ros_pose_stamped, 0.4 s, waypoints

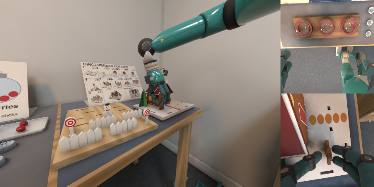R 459 -362 59, -10 -27 -96, -99 -1 11, 17, tips 0 -18 145, 12 16 146, -12 17 147. L 355 323 296, 0 0 -100, 0 -100 0, 126, tips 0 75 145, 12 -74 147, -12 -74 147. Base. Head -34 10. Camera 168 -52 171, 81 -55 -18, -56 -83 0
right_pose: {position: {x: 0.4589, y: -0.3619, z: 0.0585}, orientation: {x: 0.708, y: -0.691, z: 0.059, w: 0.134}}
right_gripper: {position: 0.0173}
right_thumb: {thumb_x: 0.0000, thumb_y: -0.0178, thumb_z: 0.1451}
right_index: {index_x: 0.0115, index_y: 0.0163, index_z: 0.1465}
right_middle: {middle_x: -0.0115, middle_y: 0.0168, middle_z: 0.1467}
left_pose: {position: {x: 0.3552, y: 0.3229, z: 0.2963}, orientation: {x: 1.000, y: 0.000, z: 0.000, w: 0.000}}
left_gripper: {position: 0.1261}
left_thumb: {thumb_x: 0.0000, thumb_y: 0.0751, thumb_z: 0.1454}
left_index: {index_x: 0.0115, index_y: -0.0741, index_z: 0.1465}
left_middle: {middle_x: -0.0115, middle_y: -0.0741, middle_z: 0.1465}
base: {forward: 0.0000, left: 0.0000, turn_left: 0.000}
head: {pan: -0.598, tilt: 0.177}

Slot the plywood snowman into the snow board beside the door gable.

right_pose: {position: {x: 0.4632, y: -0.3446, z: 0.0943}, orientation: {x: 0.709, y: -0.695, z: 0.038, w: 0.112}}
right_gripper: {position: 0.0175}
right_thumb: {thumb_x: 0.0000, thumb_y: -0.0171, thumb_z: 0.1452}
right_index: {index_x: 0.0115, index_y: 0.0168, index_z: 0.1467}
right_middle: {middle_x: -0.0115, middle_y: 0.0166, middle_z: 0.1467}
left_pose: {position: {x: 0.3551, y: 0.3230, z: 0.2963}, orientation: {x: 1.000, y: 0.000, z: 0.000, w: 0.000}}
base: {forward: 0.0001, left: 0.0001, turn_left: 0.000}
head: {pan: -0.600, tilt: 0.179}
